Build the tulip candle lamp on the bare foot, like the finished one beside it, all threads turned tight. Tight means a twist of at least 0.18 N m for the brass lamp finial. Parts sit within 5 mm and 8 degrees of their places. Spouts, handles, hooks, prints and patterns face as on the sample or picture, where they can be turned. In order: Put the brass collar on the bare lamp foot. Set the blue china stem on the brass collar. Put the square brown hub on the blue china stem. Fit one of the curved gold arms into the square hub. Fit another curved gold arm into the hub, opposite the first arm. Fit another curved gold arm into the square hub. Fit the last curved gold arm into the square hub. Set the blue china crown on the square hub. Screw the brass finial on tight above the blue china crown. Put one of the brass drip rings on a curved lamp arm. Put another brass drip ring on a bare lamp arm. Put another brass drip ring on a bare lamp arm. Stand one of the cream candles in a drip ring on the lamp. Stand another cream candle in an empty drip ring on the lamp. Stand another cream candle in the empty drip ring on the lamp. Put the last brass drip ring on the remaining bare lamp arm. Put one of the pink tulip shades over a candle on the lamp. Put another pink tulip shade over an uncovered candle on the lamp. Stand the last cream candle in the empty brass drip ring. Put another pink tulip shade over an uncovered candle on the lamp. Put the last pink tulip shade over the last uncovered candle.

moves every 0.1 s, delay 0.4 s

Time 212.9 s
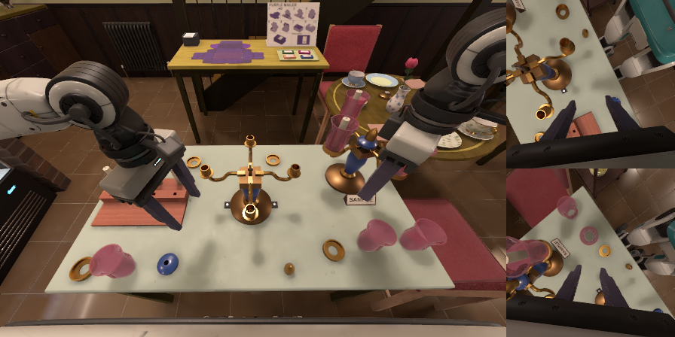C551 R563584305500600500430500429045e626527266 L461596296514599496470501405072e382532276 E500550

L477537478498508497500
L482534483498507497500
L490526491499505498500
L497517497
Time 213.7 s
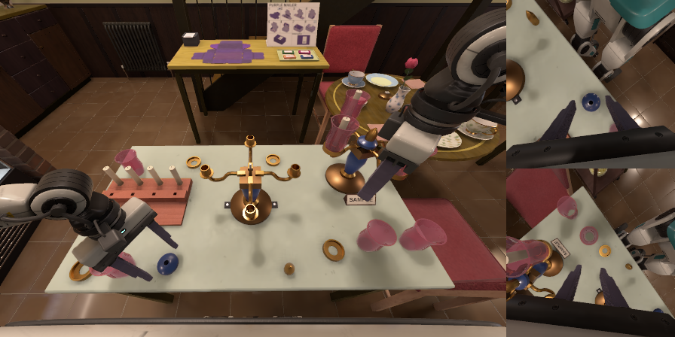C551 R563584305500600500430500429045e626527266 L443626278523597488451500413072e366543248 E500550

hold
L500506500e501499503
L501512500e502499506
L500516501e502505504
L500518501e502506504
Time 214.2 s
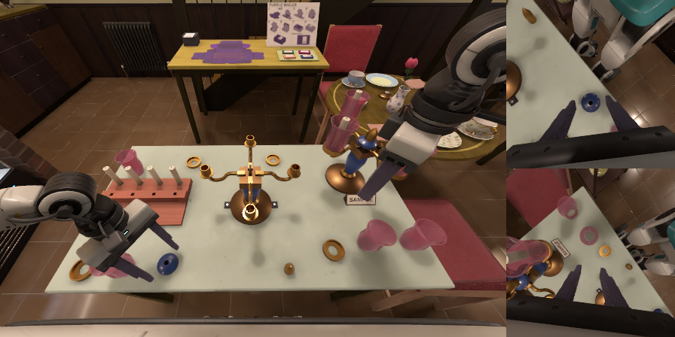C551 R563584305500600500430500429045e626527266 L443628278523596487450500413072e366543248 E500550

L500516500
L500510500
L500505500
hold
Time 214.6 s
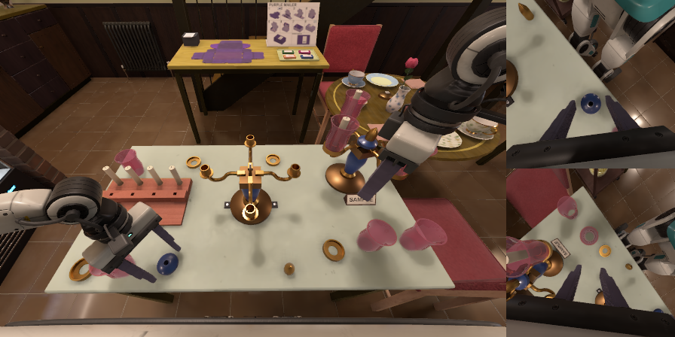C551 R563584305500600500430500429045e626527266 L443632279523597487450500413072e367544250 E500550

hold
L500500500500500500476
hold
hold
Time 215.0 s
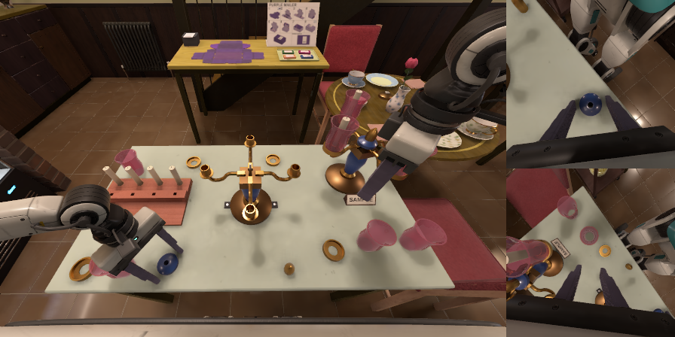C551 R563584305500600500430500429045e626527266 L443637279523597487450500413072e367545251 E500550

hold
hold
hold
hold
L500500500500500500495
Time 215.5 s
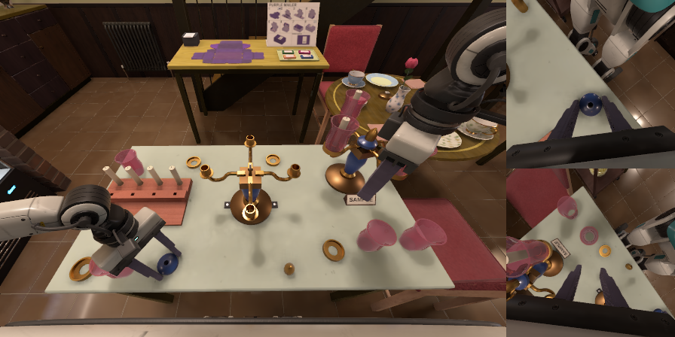C551 R563584305500600500430500429045e626527266 L443637279523597487450500413052e367546251 E500550

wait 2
L500491500
L501482501500501500500
L509474507501504500500
L518468514500506500500
L525465520500507500500
L529464523500508500500
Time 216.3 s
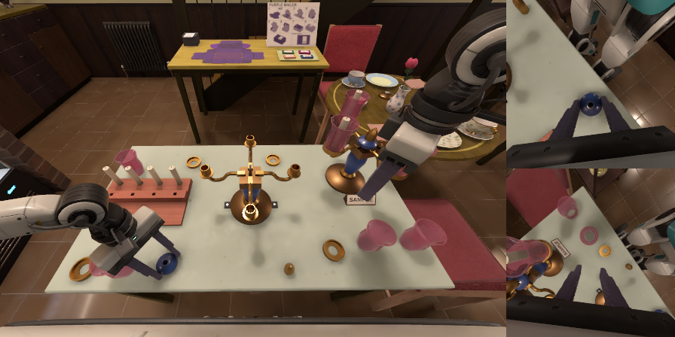C551 R563584305500600500430500429045e626527266 L443635279523596487450500413052e367545251 E500550

L530464524500508500500
L530464524500508500500e525486539
L530464524500508500500
L530464524500507500500
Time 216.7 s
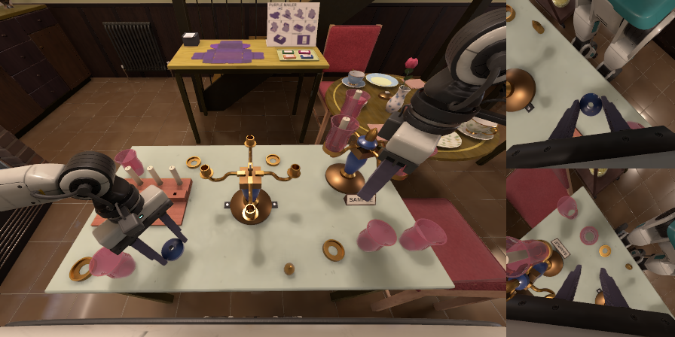C551 R563584305500600500430500429045e626527266 L450623284522597486444500417052e370543258 E500550

L530464524500506499500
L530465524501506499500
L531465525501506500500
L531466525500506500500
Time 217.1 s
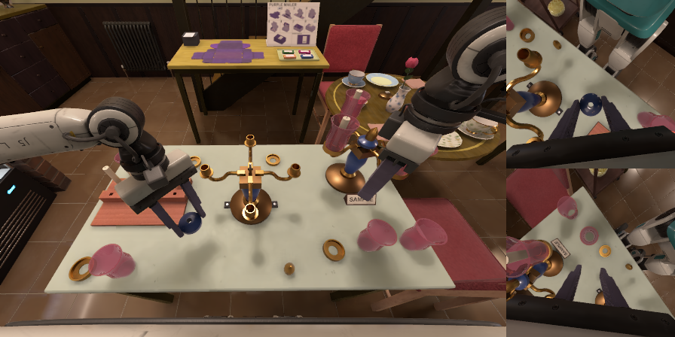C551 R563584305500600500430500429045e626527266 L464604296519597482433499426052e381538276 E500550

L532467526500506500500
L532470526501507500500
L531477525501510500500
L529487524501511499500
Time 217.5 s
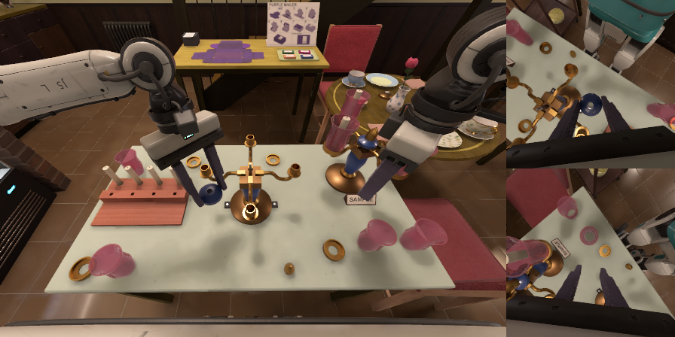C551 R563584305500600500430500429045e626527266 L478589307517597481426500432052e395532288 E500550

L525498521501508499500
L520508517501505500500
L511512510500503500500
L504511504500502500500
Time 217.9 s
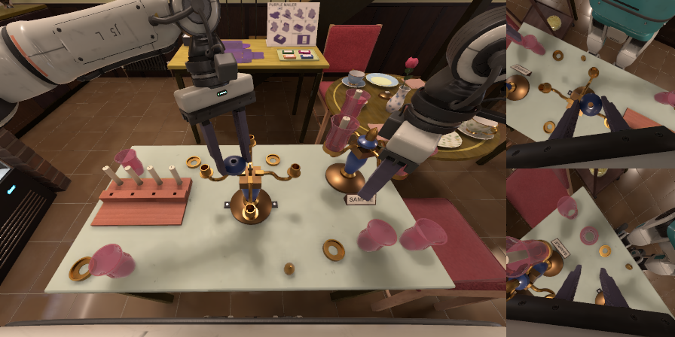C551 R563584305500600500430500429045e626527266 L491577317514597478418499443052e413525297 E500550

L500507501
L500503500
L500501500
hold
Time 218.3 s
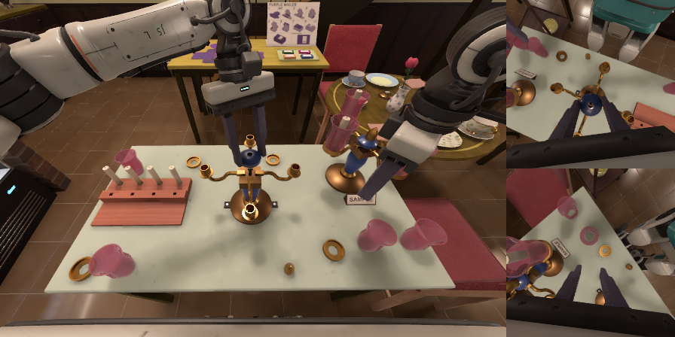C551 R563584305500600500430500429045e626527266 L498580323513597477414499449052e426526301 E500550

hold
hold
L500503500500500499500
L499507500
L499510500
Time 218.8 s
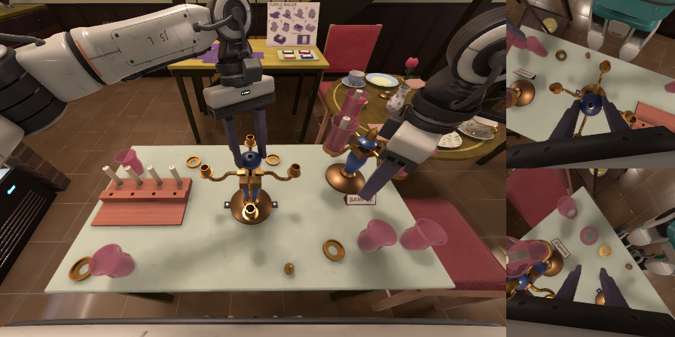C551 R563584305500600500430500429045e626527266 L499582324513597477414500450052e426527301 E500550

L500510500
L501510500
L500510500
L500510500
L500509500
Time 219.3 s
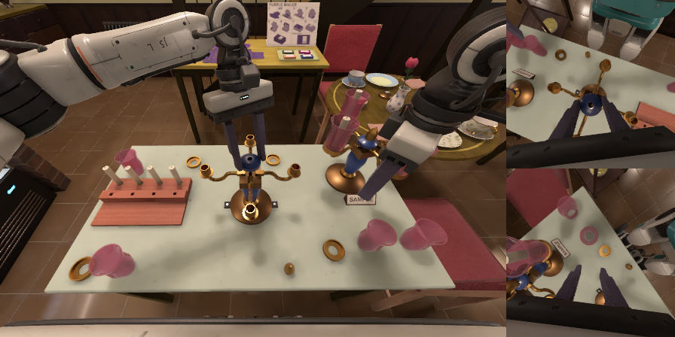C551 R563584305500600500430500429045e626527266 L498585324514596478414500450052e425529301 E500550

L500508500
L500507500499500500514e500501500
L500505500e501497500
L501502500500500500500e501498500
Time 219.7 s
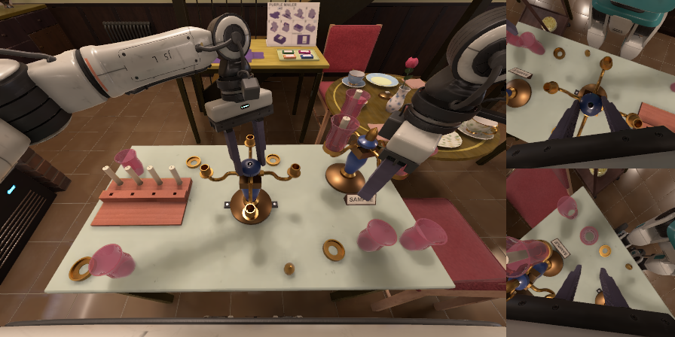C551 R563584305500600500430500429045e626527266 L498589324513596477414500450052e425531301 E500550

L500500500e500500500
Le499502500
hold
hold
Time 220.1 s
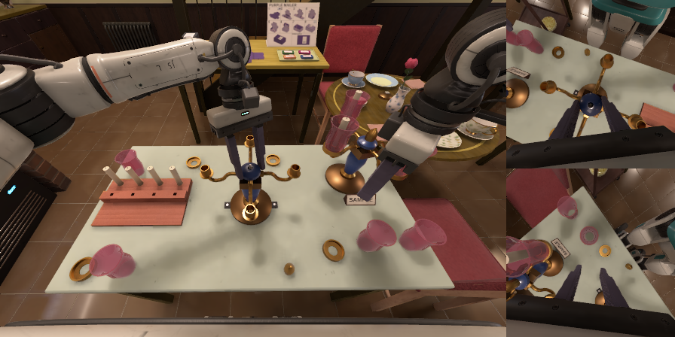C551 R563584305500600500430500429045e626527266 L498592324514596477414500450052e425532301 E500550

hold
hold
R499494500 L500490500500499500500
R498491498 L499479500500497500500
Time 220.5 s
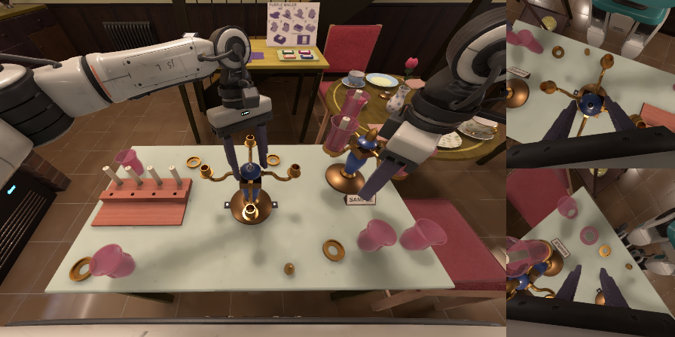C551 R563584305500600500430500429045e626527266 L498592324513596477414500450066e425532301 E500550

R490500492 L491471497501492501500
R481513486 L482468493502488502509
R472525480 L475471490502486501500
R468531476 L471478488502485501500
